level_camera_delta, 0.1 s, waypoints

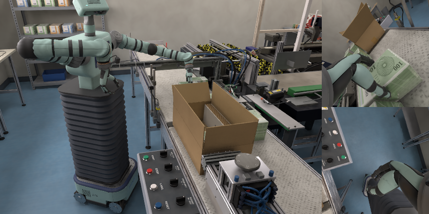R -222 445 1063, 51 76 40, -60 65 -47, 24, tips 12 21 104, 18 58 105, 3 58 105. L 211 666 1681, 1 100 -5, -14 5 99, 77, tips 13 7 104, 17 -83 105, 4 -83 105. Base. Camera 780, 0 46 89, 100 0 0

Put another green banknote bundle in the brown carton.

R500500500500499500501t500500500m501500500 L500470500500499501485t502463500i499528500m500514499 B499501500
